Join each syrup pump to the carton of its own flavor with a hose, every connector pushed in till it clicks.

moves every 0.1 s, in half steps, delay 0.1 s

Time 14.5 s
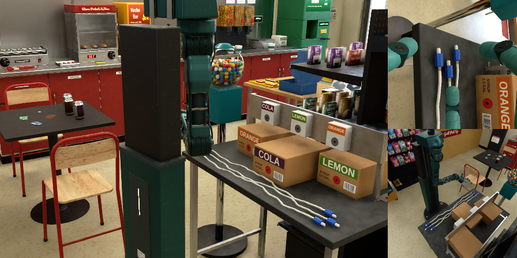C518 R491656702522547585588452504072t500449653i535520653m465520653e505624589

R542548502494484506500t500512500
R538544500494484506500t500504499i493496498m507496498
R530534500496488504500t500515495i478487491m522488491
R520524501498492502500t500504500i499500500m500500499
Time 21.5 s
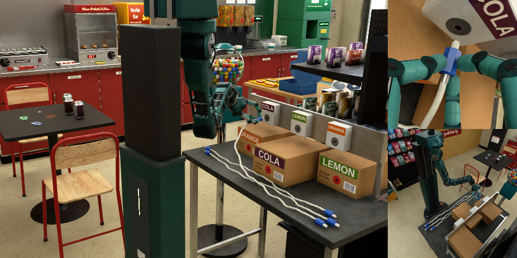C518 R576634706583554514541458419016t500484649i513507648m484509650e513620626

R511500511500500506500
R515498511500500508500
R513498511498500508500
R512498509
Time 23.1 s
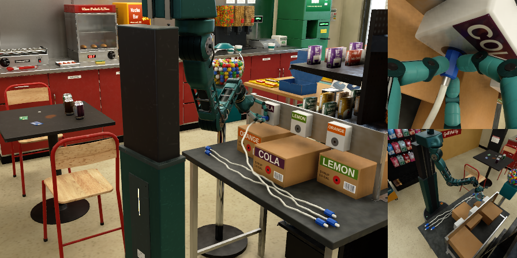C518 R584634712579560513544459420016t500487647i513507648m482511650e520615635

R512498509
R502500502
R498500500
R496500498
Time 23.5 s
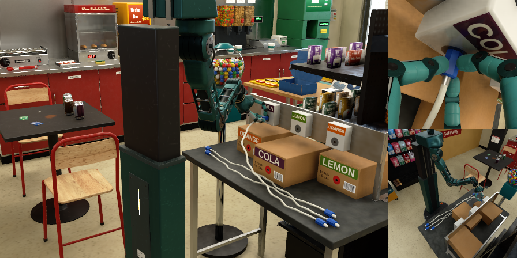C518 R584634711580559513543459420016t500487647i513507648m482510650e519616634

R496500498
hold
hold
Rt500493499i501501504m506497495
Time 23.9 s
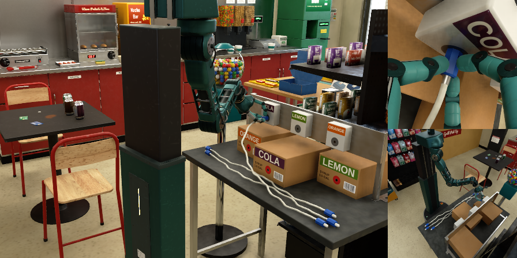C518 R584634711580559514543460419016t500487647i513507648m483510650e519616633

Rt500482499m489506498
R496500500t500484498m490506497
Rt500485500m489506498
Rt500499503m495503502
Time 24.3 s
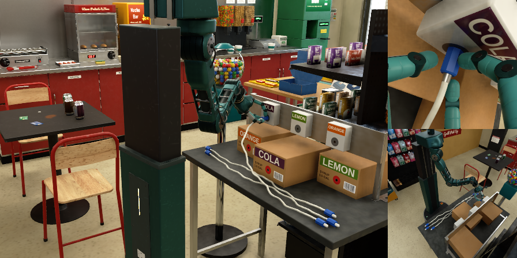C518 R583634711580559514544460420032t500471646i514508652m476514648e518616633

Rt500503505m501500504
Rt500505505m504498504
Rm504498503
hold
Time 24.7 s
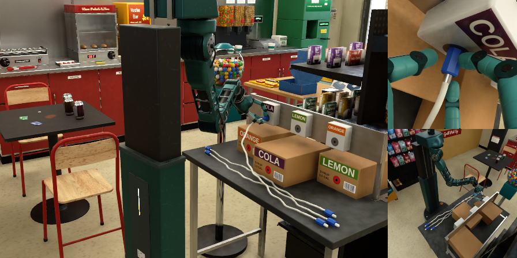C518 R583634711580559514543460419032t500472651i514508652m475515651e518616633

hold
hold
hold
R488486491t500496500i513508500m497502500
R475468483t500491500i517510500m493504500
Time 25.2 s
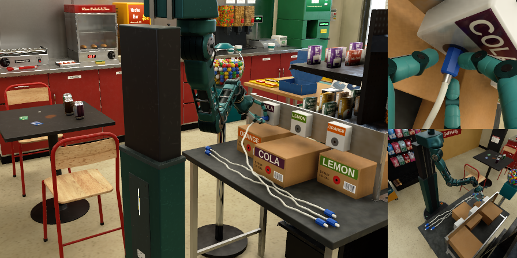C518 R583634711580559514543460420031t500473652i514508652m476514652e518616633

R464452466500502500500m493504500
R461444448502506500500
R468452420502512502500
R481466397502518502500
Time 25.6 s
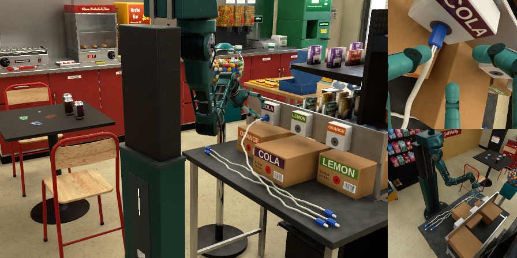C518 R575623702580559513542461418054t500464652i530518652m469518652e516618630

R498486384502522502500
R510504378500524502500
R516518379498526502500
R520524381498526502500
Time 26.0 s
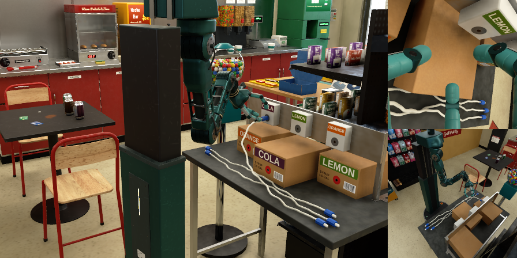C518 R575621680580560503531463413055t500464652i531518652m469518652e512622617

R522528383496526500500
R524532385496526500500
R526534385496528500500
R526534385498528500500
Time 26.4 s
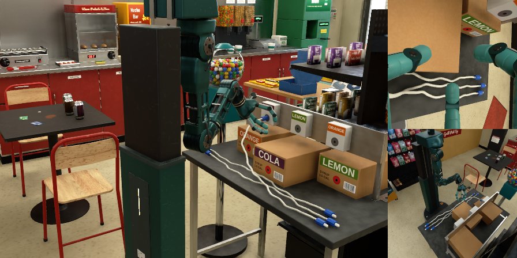C518 R579627654578561487515461409055t500464652i531518652m469518652e505624603

R524536387496528500500
R524536389496528500500
R526540389496528500500
R528544391496528498500
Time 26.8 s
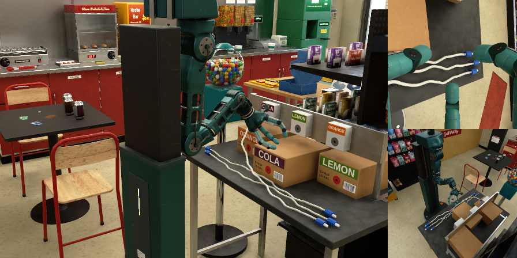C518 R585635628573561470496460409055t500464652i531518652m469518652e496624594

R528550393496528498500
R529556395496528496500
R533564402496528494500
R535570408496526494500
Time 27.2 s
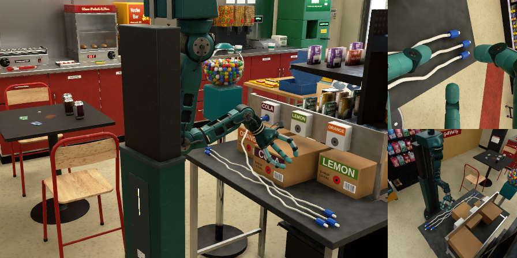C518 R591647601565558452473458413055t500464652i531518652m469518652e488623595

R534568418496524494500
R530562429496520494500
R525550447498516494500
R516534463498510496500
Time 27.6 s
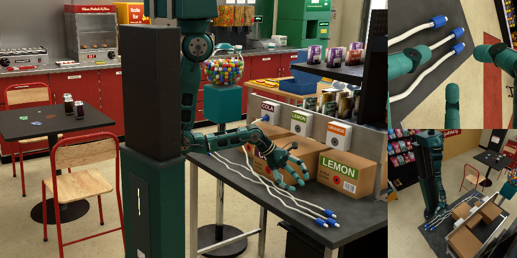C518 R598661584558555440457457420055t500464652i531518652m469518652e490624599

R509516482
R504506496500502498500
hold
R500500500500500500500
